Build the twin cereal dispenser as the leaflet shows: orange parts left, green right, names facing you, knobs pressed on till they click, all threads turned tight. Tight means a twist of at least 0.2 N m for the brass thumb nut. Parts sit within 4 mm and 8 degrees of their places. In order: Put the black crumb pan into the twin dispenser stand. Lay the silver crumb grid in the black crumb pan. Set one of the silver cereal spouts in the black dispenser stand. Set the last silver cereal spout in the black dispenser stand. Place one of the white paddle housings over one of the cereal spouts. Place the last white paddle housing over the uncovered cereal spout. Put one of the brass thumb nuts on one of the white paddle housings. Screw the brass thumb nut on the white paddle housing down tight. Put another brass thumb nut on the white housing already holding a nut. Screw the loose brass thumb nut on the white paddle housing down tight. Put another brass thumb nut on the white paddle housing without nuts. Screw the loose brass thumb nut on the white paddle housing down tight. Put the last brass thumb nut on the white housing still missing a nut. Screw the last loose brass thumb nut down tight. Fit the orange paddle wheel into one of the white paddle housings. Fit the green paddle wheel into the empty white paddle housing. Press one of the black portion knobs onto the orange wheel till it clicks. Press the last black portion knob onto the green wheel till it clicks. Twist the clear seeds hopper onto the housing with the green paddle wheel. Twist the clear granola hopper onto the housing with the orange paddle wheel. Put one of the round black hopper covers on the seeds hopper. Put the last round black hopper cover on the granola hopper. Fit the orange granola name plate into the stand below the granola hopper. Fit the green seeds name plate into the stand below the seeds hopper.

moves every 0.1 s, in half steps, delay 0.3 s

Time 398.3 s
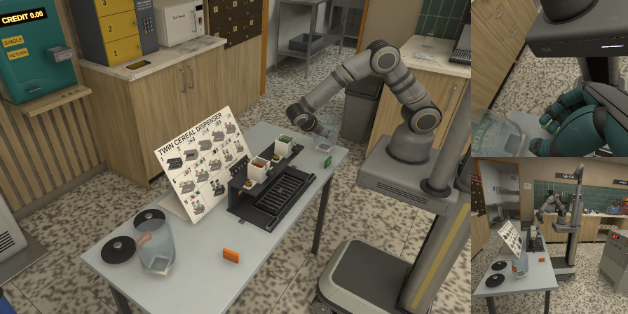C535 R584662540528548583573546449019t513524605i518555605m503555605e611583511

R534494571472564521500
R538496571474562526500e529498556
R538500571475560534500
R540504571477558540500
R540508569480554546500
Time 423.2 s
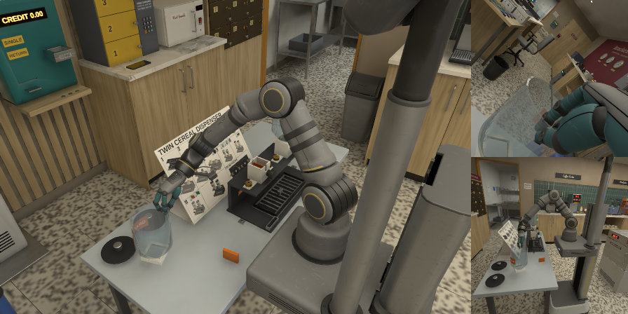C535 R448662428479595475434468433000t512535604i518544605m501545604e528579431

R551482512486528435500
R551488512490532433500
R550486516492536434500
R550486520498538436500
R548484522503542438500
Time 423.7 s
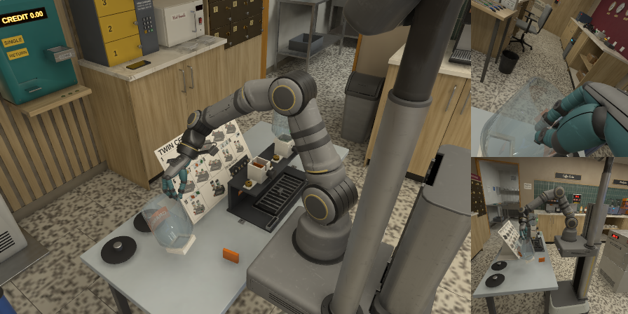C535 R460654429516593467414497450000t512535604i518544605m501544604e531574424

R544484526507544439500t506536476i497473484
R543482528509546443500
R541482531511546445500
R539482533516550448500
R537482535518552450500
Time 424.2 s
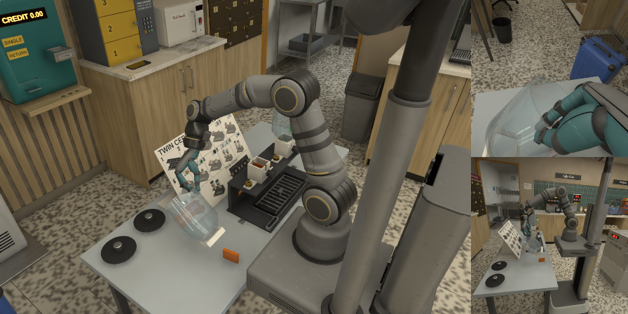C535 R472650434546578457411541480000t513535604i518544606m501544604e532573420

R537480535522554454500
R535478537524554456500
R533476537528554457500
R531476539529554459500
R531476539531556463500
